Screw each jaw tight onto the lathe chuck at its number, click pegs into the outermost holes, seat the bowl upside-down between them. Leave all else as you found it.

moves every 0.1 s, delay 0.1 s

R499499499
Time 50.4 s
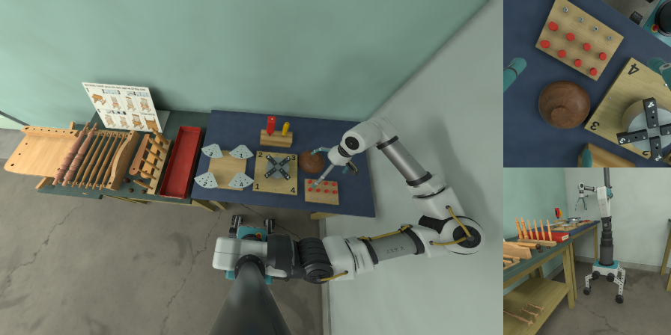C569 R586689321500600500401500511175t500404700i583548700m417548700e640629251

R498495499e502507501
R498488498e503510503
R498478498501500500500e503510505
R499469498e502507507
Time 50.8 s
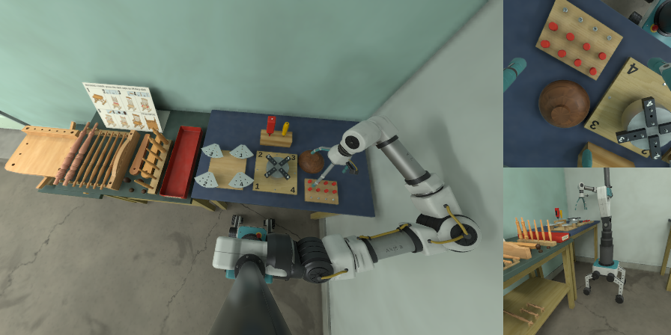C569 R586688321500600500401500510175t500404700i583548700m417548700e640632253

R499467498e501501506
R499468499e500497506
R499471500e500494505
R499473500e499494505
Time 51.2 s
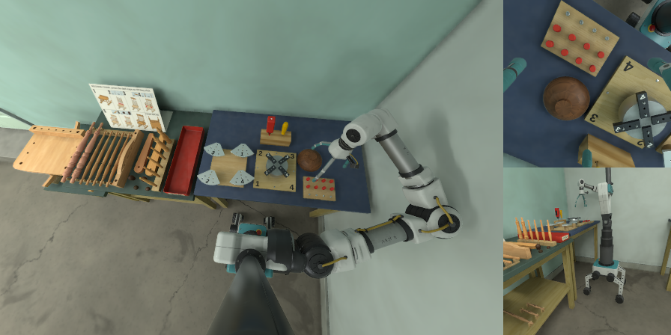C569 R586686328500600501401500510175t500404700i583548700m417548700e641640262

R499478500e499497506
R499487500499500499500
Re500507503
hold
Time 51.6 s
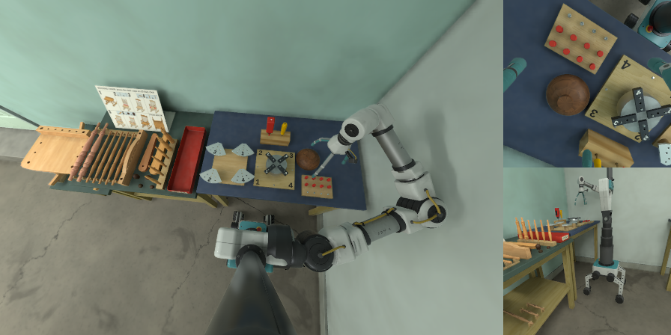C569 R587688333500600500401500510175t500404700i583548700m417548700e641646269

R499498499500500500500e500506498
hold
hold
hold
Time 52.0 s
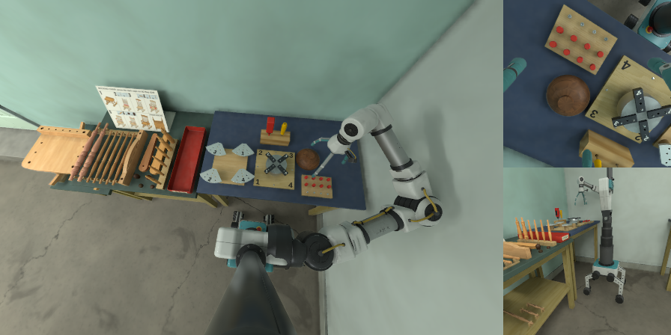C569 R587688333500600500401500511175t500404700i583548700m417548700e640648270

B500504500
B501516500
B501530500
B501537500
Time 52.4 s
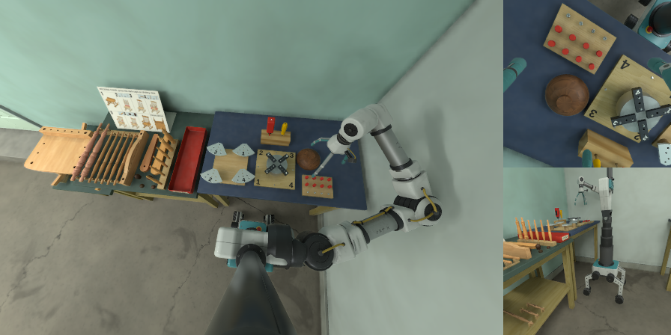C569 R585689333499600500401499511175t500404700i583548700m417548700e638648271

B501530500
B501515500
hold
hold
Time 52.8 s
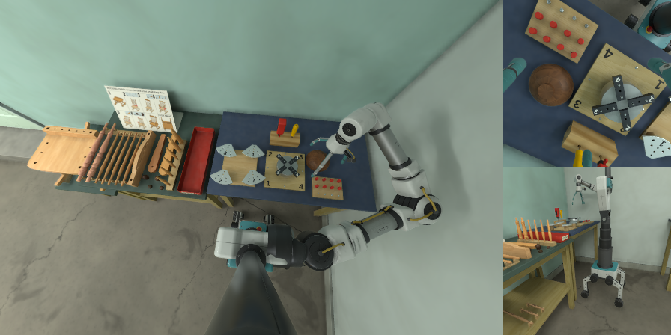C569 R589687332501600500401501510175t500404700i583548700m417548700e645648270

hold
hold
hold
hold
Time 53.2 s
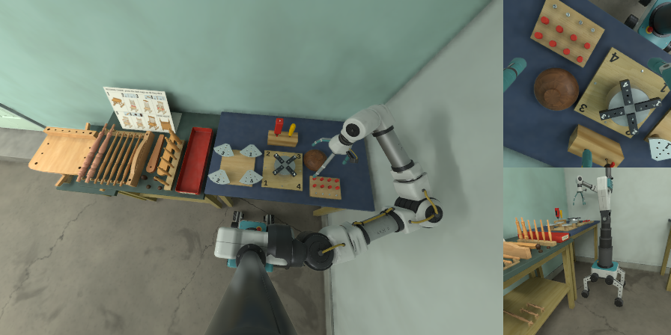C569 R588689333499600500401499511175t500404700i583548700m417548700e640648269

R491497501500498499500t500503500i497499500m503499500 B500500500
R489499502500496500500t500509500i492496500m508496500
R482503506500491500500t500512500i490494500m510494500
R473507510500486500500t500511500i491494500m509494500
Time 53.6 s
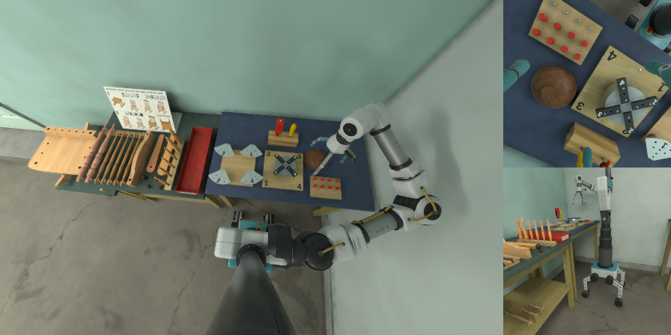C569 R586688333500600500400500508165t500411700i577545700m423545700e640648271

R459511516500480500500t500511500i491494500m509494500
R448515520500475500500t500511500i491495500m509495500e482500539
R442519522500471500500t500511500i490495500m509495500e478494542
R439521523500470500500t500505501i494497501m506497501
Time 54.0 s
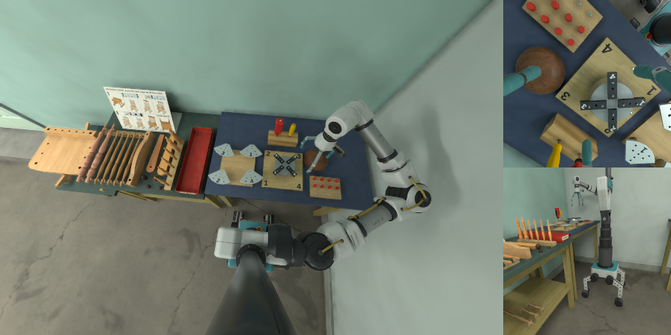C569 R574692338500600499401500487136t500426700i565537700m435537700e636648280

R438522523501469500500t500520501i475485501m526485501
R438524523501469501500t500502499i498499499m502499499
R438525523501469501500t500513499i484491499m516491499
R438525523500469501500t500491499i512507499m488507499
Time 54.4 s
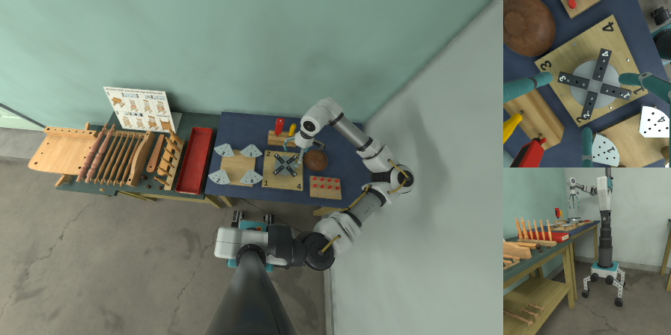C569 R555700346500600500411500455107t500438700i551529700m449529700e627647296

R438526523500470500500
R438526523500470500500
R439527523501470500500
R439528523501469501500
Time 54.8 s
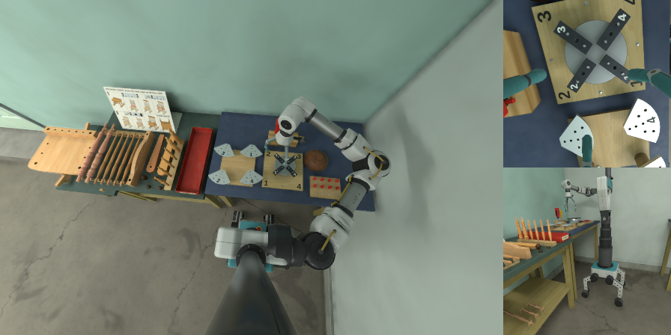C569 R536708353500600499431499428123t500432700i559534700m441534700e614651310

R440528523501469501500
R440529523501470501500e453510529
R441530522501471500500e450511527
R443530521501472500500e450511524
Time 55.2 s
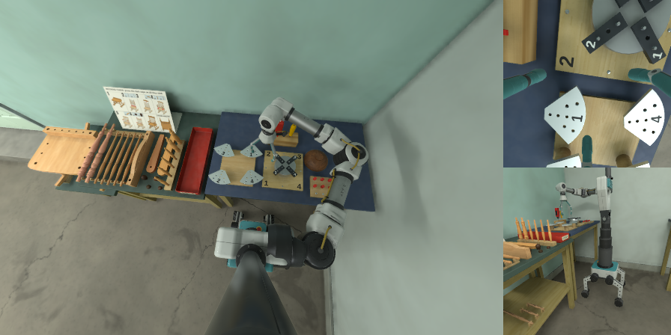C569 R518718360500600499458499409124t500432700i559534700m441534700e598655321

R450530518501475500500
R458528515501479501500
R471523511501485501500
R482517506501491501500
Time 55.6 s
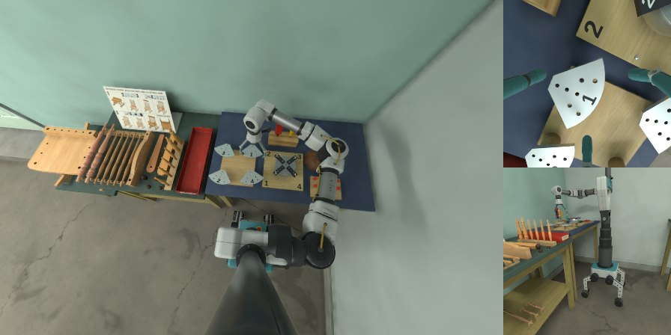C569 R503727366500600499484499401124t500432700i559534700m441534700e584658328

R490510502
hold
hold
R499499500
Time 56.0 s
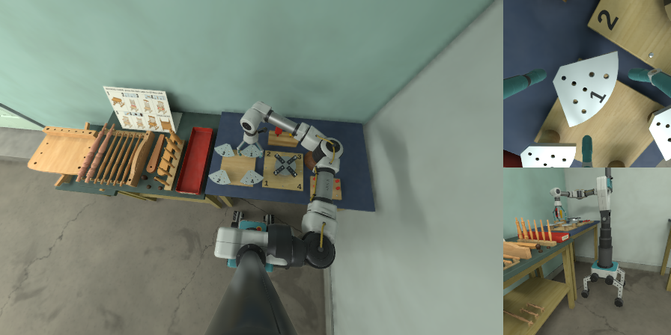C569 R500731368500600500489500401124t500432700i559534700m441534700e580661329

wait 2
R501507500t500505500i497498500m503498500
R503515500
R503519499t500505500i497498500m503498500
R502517499t500505500i496498500m503498500
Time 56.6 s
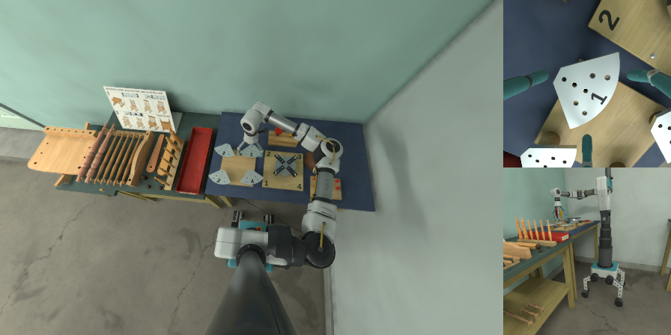C569 R500733368500600500489500401118t500436700i557533700m443533700e580662329

Rt500505500m504498500
R499505499t500505500i496498500
Rt500505500i496498500m504498500
Rt500505500i496498500m504498500
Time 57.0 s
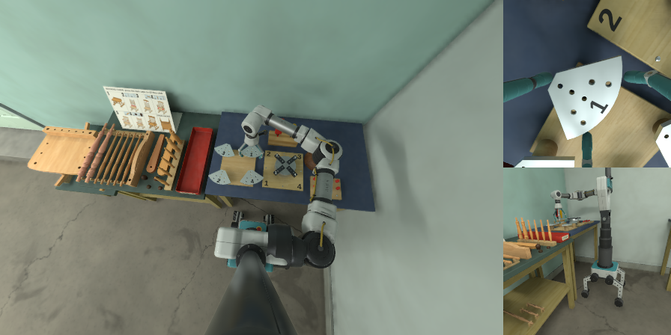C569 R501737368500600500489500401108t500442700i553531700m447531700e581664329

Rt500499500i496498500m504498500
Rt500501500i500499500m500499500
Rt500508500i492495500m508495500
Rt500516499i485490499m515490499
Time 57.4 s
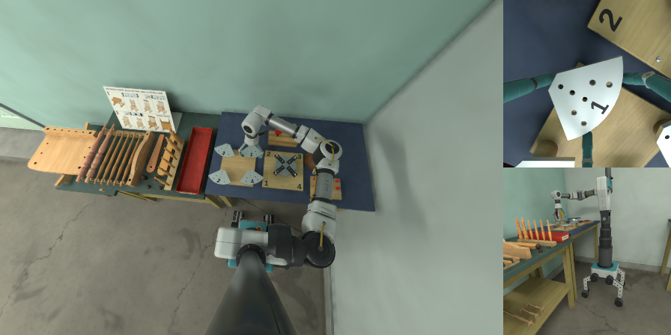C569 R501737368500600500489500401102t500444700i550529700m450529700e581664329

Rt500520498i478487498m522487498
Ri480486498m520486498
R499494499m518485498
R499487498i484484498m516484498
R503475495500502500500
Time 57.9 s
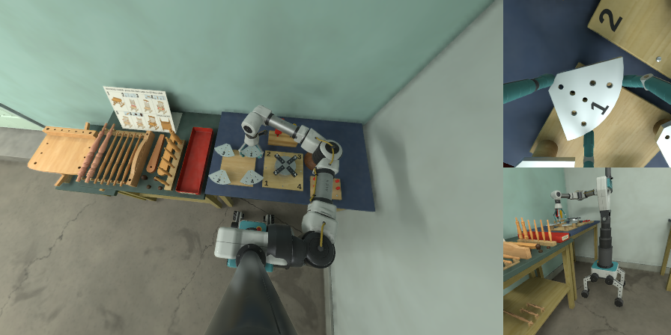C569 R501737368500600500489500401097t500446699i546530700m453530700e581664329

R508466490500505500500
R519461480500512500500
R530460470500518499500
R539465461500524499500i485484498m515484498
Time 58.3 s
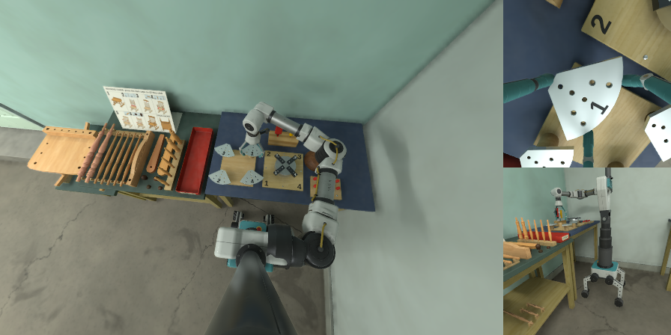C569 R503729366499600500485500401097t500445699i547529699m453529699e584660328

R544471455500527499500
R547479453500530500500
R548486451499530500500t500519499i485484499m514483499
R549493451499531500500
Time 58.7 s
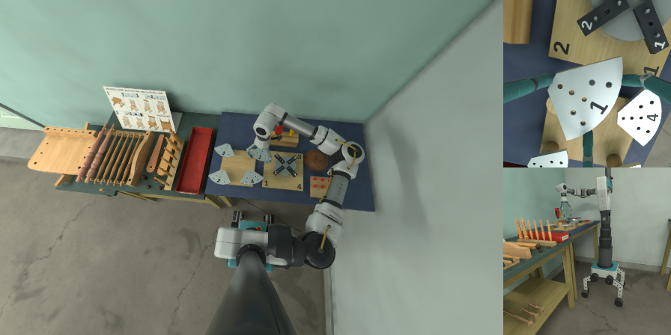C569 R516719353500600501458501409097t500444699i547529699m453529699e599656321

R547498453499529500500i486483499
R541505458499526500500
R533511465499521499500
R521514476499515499500
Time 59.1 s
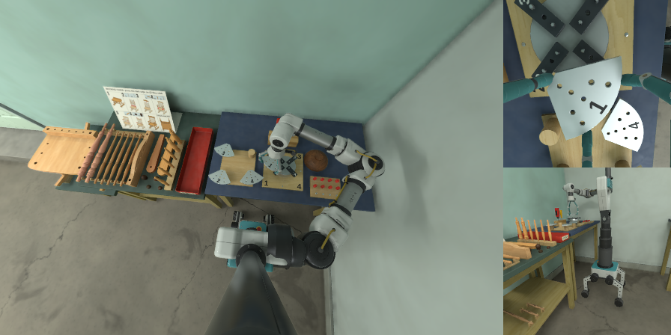C569 R531718339499600501432500427097t500443699i547528700m453527700e614656310

R511514486i487484498m513485498
R504510493
hold
R499501499
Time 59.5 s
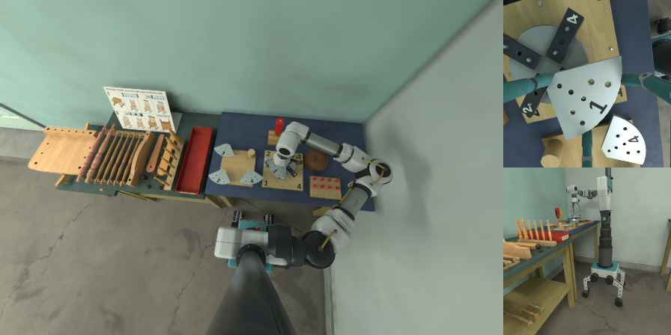C569 R537723333500600500423500436098t500443699i547527700m453527700e620659304

hold
Ri488484498m512484498
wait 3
R498497499i489484498m511484498
hold
hold
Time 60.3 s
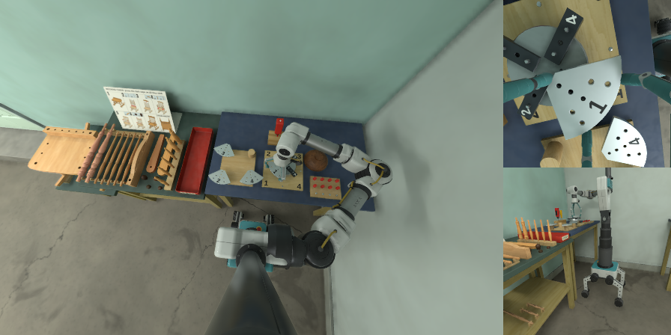C569 R537724333500600500423500436098t500443699i547527700m453527700e620659304

R498502498500501500500
R497506498
R497508498
R498508499
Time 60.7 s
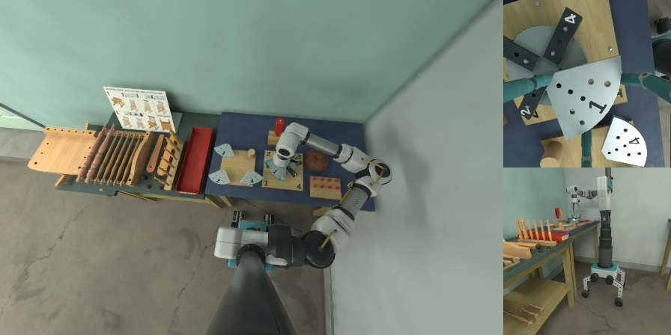C569 R536724333500600500422500437098t500443699i547526700m453526699e620659304

R499508499
R499507499
R499506499
R499505499i490485499m510484499
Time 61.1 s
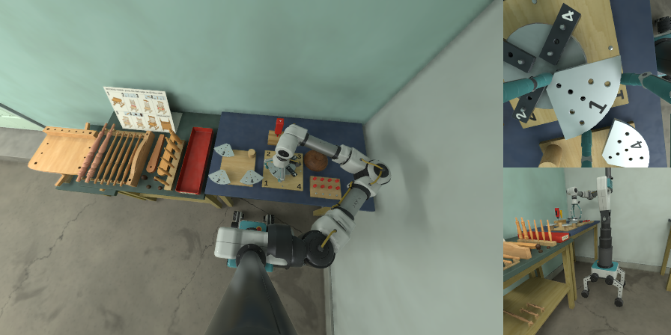C569 R536727333500600500422500437098t500442699i547526700m453526699e620661304

hold
hold
hold
Rt500511500i495492500m505492500
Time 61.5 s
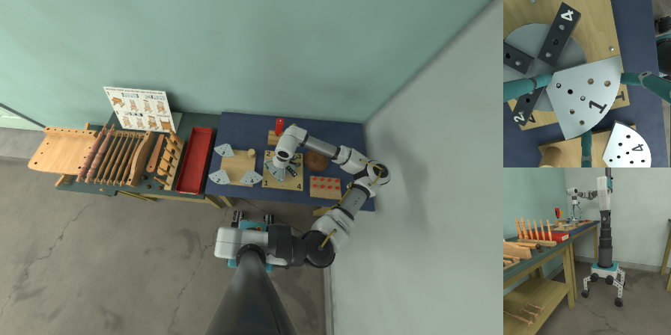C569 R536728333500600500422500437100t500440699i549527700m452527700e620662304

R498499499t500499500i500500501m501500500
Ri501500500m499500500
R498498499t500499500i501501500m498501500
R499497499t500499500i502501500m498501500
R499496499t500498500i502501500m497501500e502495498
R499492499t500492500i508505500m492505500
R498488499t500489500i511507499m489507500
R494483499500496500500t500493500
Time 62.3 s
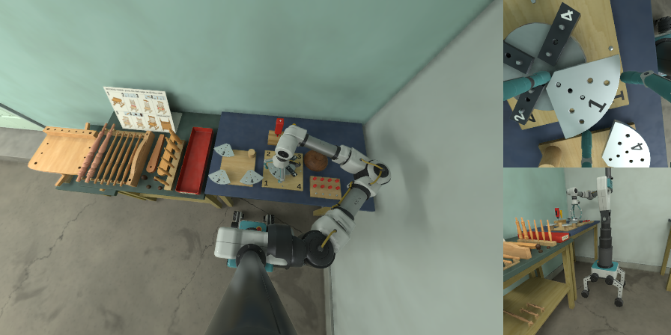C569 R536728333500600500422500437109t500436699i552529700m448529700e620660304

R488480499500491500500
R478481498500481500500t500501500
R467484497500471500500i500501500
R457488495500461500500
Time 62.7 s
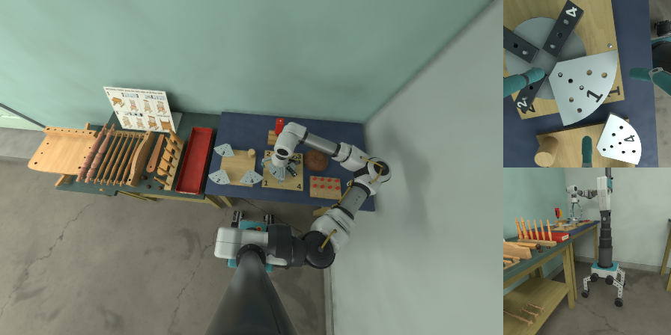C569 R534722333500600500427500431127t500429699i561534699m440535700e617658307

R450492495500455500500
R447495495500452500500
R446498494500451500500
R446500494500451500500
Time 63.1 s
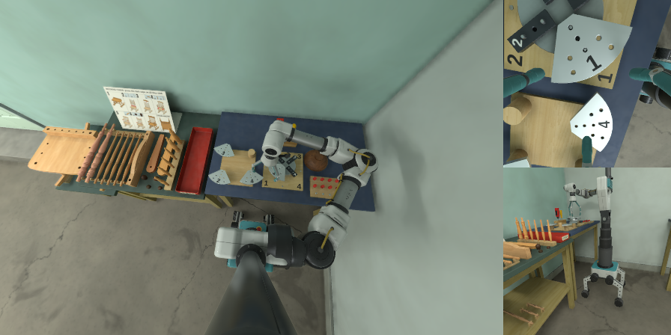C569 R520719332500600500465500406127t500430699i561535699m440535700e606657316

R446502494501451500500
R446503494501451501500
R446505494500451501500
R446506494500451501500e452500518
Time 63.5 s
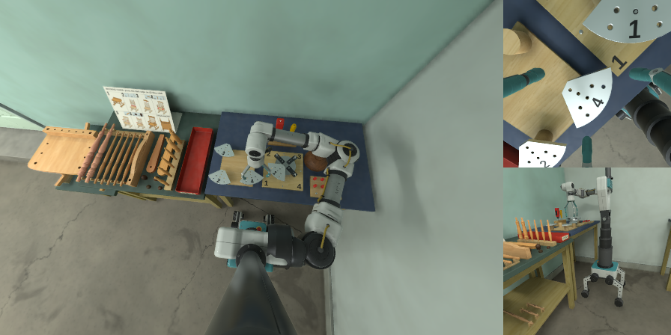C569 R503720330500600500517500402127t500430699i561535699m440535700e591657325

R446506495500451500500
R446507495501451500500
R446507494500451501500
R446509494500450501500
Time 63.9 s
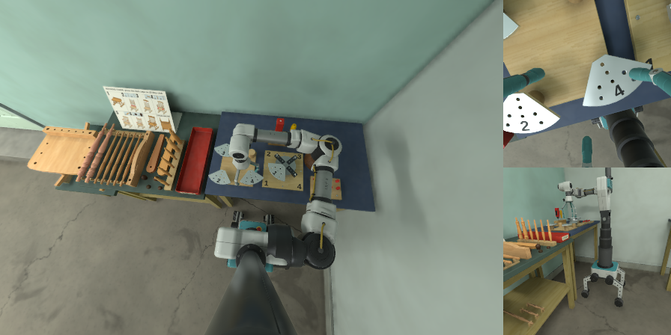C569 R487722328500600500565499424127t500430699i561535699m440535700e575657331

R447510494500451501500
R447511494501451501500
R448511494501452500500
R453512495501457500500
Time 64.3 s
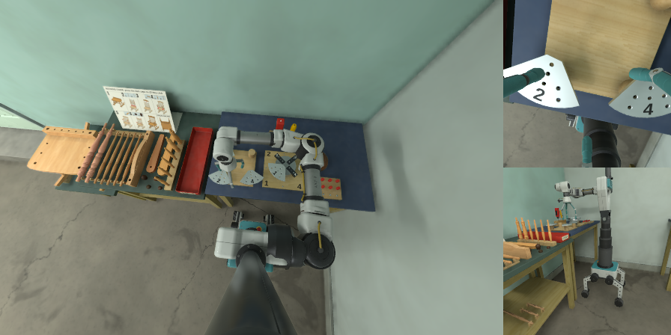C569 R471725327500600499595500468127t500430699i561535699m440535700e559658333

R459512496500463500500
R470511497500473501500
R480509498500481501500
R489506498
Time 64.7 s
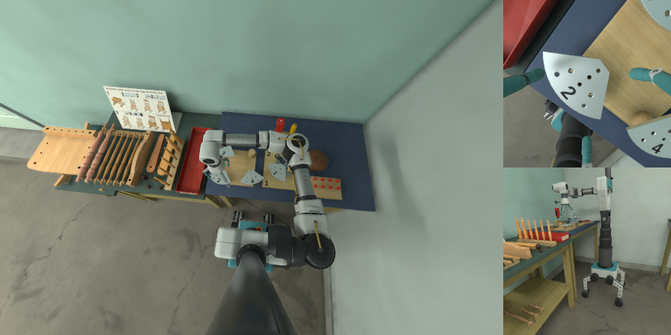C569 R458729326501600500599499510127t500430699i561535699m440535700e546659334

hold
hold
hold
hold
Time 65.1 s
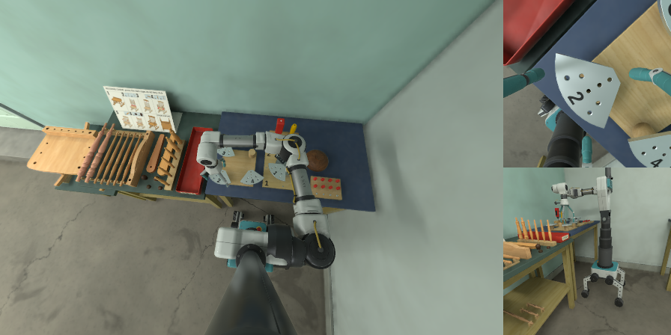C569 R455731325500600500598500519127t500430699i561535699m440535700e544660333

hold
hold
R500499499
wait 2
R499508499t500506500i495497500m504498500
R499515500500499500500
R499520500t500506500i495497500m504498500
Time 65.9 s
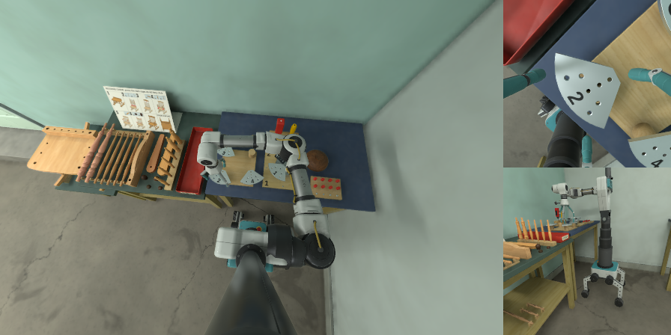C569 R455732325500600500598500519121t500433699i558533699m442534700e544660333

R499517500t500506500i495497500m504498500
R499511499t500506500i495497500m504498500
Rt500506500i495497500m504497500
Rt500506500i495497500m504497500
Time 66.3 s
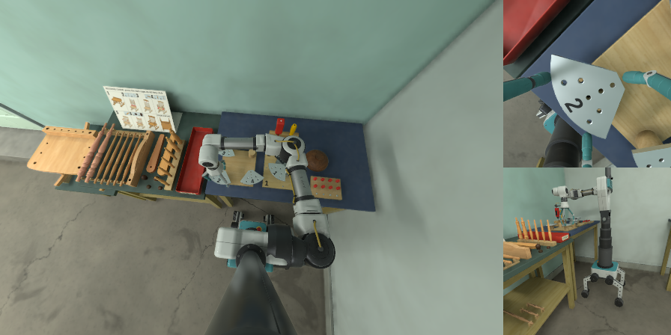C569 R455737326500600500598500520108t500441699i552530699m446531699e544663333

Rt500506500i495497500m504497500
Rt500501500i499500500m505498500
Rm505498500
Rt500507500i491494500m507496500
Rt500514499i482489499m514492499
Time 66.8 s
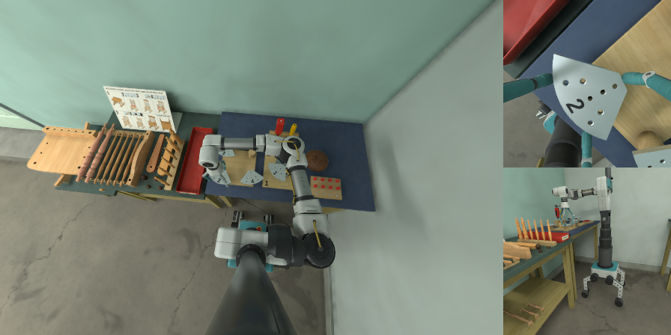C569 R455737325500600500598500520102t500444699i551529699m451528699e544664333

Rt500520498i474485497m521488498
Ri474484497m521490498
Rt500516499m520494498
R499498499i477483498m520495498
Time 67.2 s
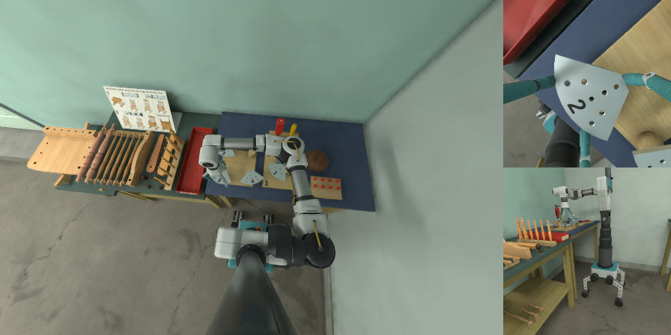C569 R455737325500600500598500520095t500449699i549530699m453524699e544664333

R499493499i477482498m521496498
R500487500500501500500
R508480503500506500500
R518476506500514500500
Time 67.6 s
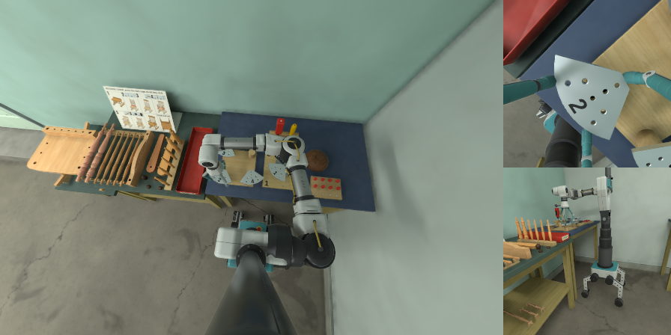C569 R455735325500600500598500520095t500449699i552530700m455526699e544663333

R532474511500523500500
R543476516500532500500t500514499i474484497m519495498
R552479518500537499500
R556481520500540499500
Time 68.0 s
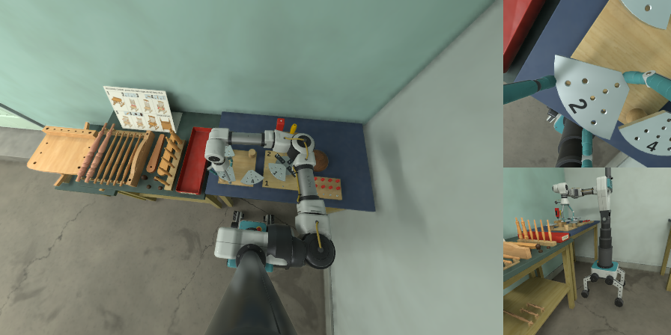C569 R465728329499600500600501495096t500449699i552530699m455526699e553659334

R558483521500542499500
R558485521500542499500
R558487521500543500500t501514499m519496498
R558488521500543500500
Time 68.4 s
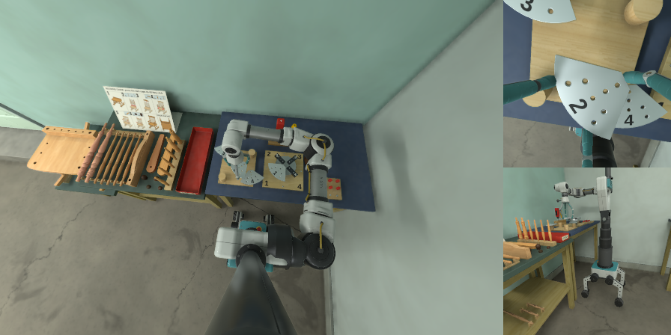C569 R483723336500600500588500452096t500449699i552530699m455527699e570657332

R558490520500543499500
R558491521500542499500t501513499
R558492521500542499500
R558492521500543499500t501513499m517496498
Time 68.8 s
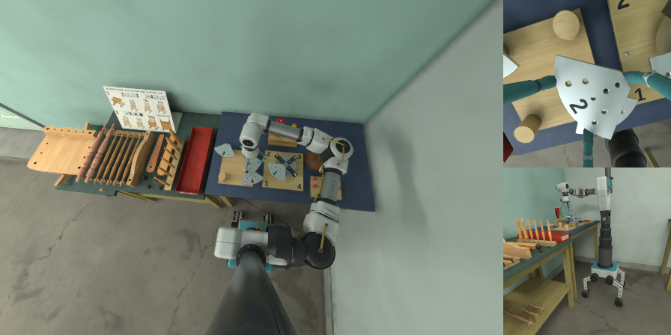C569 R501720343499600500556500417096t500450699i552530699m456527699e587656327

R559493521500543499500t501513500m517496499
R558495521500543499500t501513499i473484497
R558497521500542499500t501512499
R556500520500541499500t501512499
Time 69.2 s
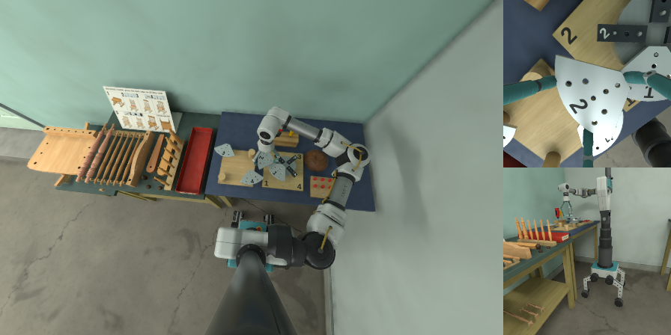C569 R520719350500600500513500401096t500450699i552530699m455528699e601655320

R551503518500537499500
R543506515500532499500
R530509511500523499500
R518511506500514499500
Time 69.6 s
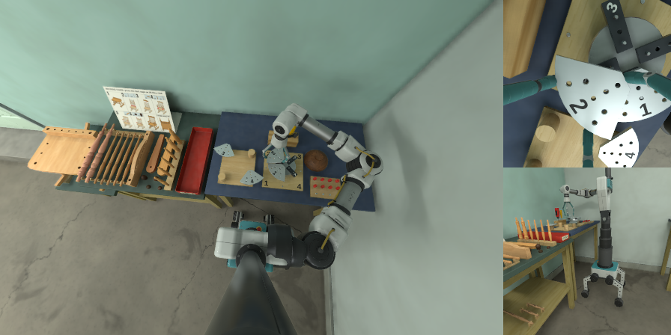C569 R536720356500600500473500404096t500450699i552530699m455528699e611656312

hold
R502504500t501512499m518497499
R499500499501501500500
R499499499
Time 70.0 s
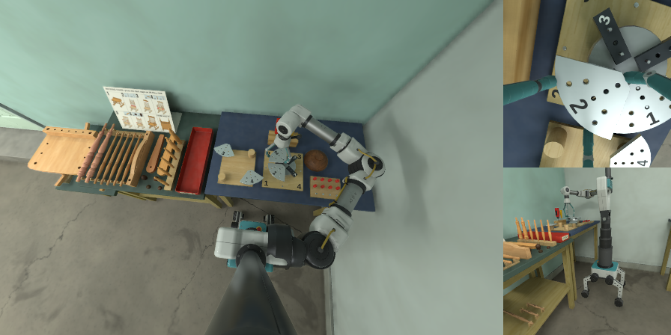C569 R539723357500600499465500406096t500450699i552530699m455528700e613657310

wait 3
Rt501511499i473485497m519497498
R498498499
hold
hold
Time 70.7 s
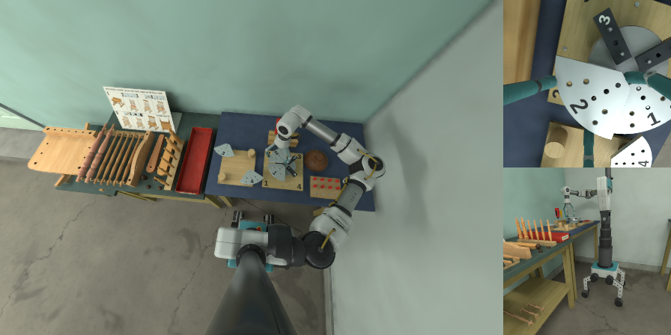C569 R539723357500600500465500407096t500450699i552530699m456529700e614657310

R498501500500501500500
R498505501
R498508501
R499508501500501500500
R499507500
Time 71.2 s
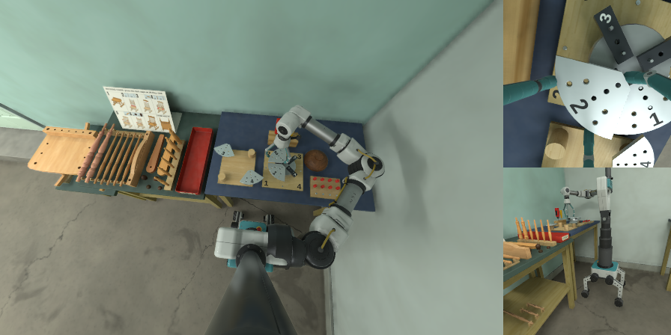C569 R539725358500600500464500407096t500450699i552530699m456529700e613658310

R499507500
R499506499
R499505499
Rt501511499i472486497
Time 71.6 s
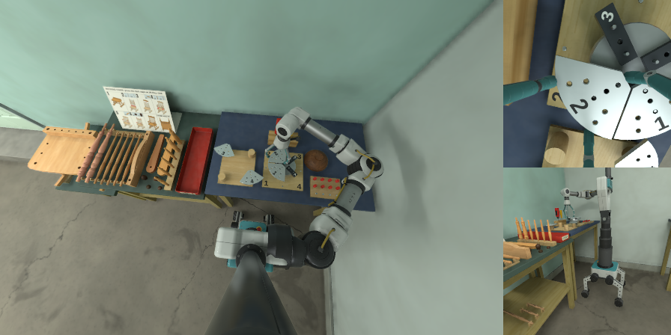C569 R539728358500600500463500407096t500450699i553530699m456529700e613659310

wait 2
Rt501505500i486493500m509498500
R498499499t500499500i500499500m501500500
R498498499i501500500m499501500
Rt500499500i501501500m499501500
R499497499t500498500i501501500m498501500
R499496499t500497500i501501500m498502500
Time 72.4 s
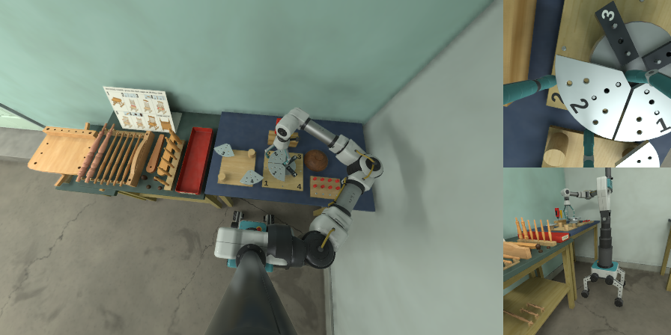C569 R539728358500600500463500407100t500448699i555532699m455529700e613660310

R499492499t500489500i506504500m492504500
R498487499t500484500i510506500m487505500
R493481500t500485500i510506500m487505500
R484478501t500492500i505503500
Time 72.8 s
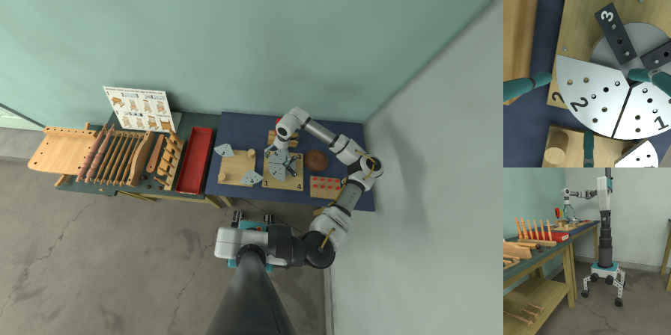C569 R539726358500600500463500407118t500437699i561536699m446533700e613659310

R466479504i500499500
R447483507i497498500
R429490509i496498500m500499500
R418496511
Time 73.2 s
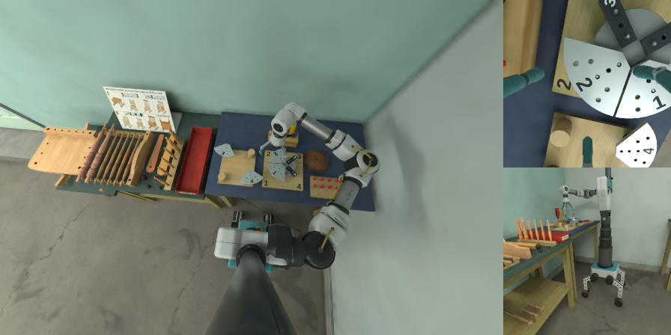C569 R531720359500600500463500407132t500429699i565537699m439536700e607656316

R413502511i498499500
R411505511
R410509511
R411512511
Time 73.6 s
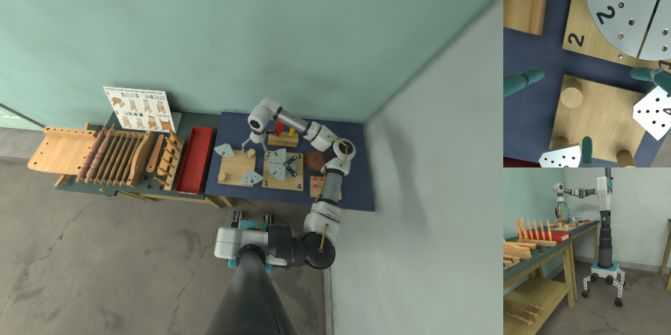C569 R505720363500600499463500407129t500429699i562536699m439535700e585656327

R412514511
R414516511
R423516509
R434517507
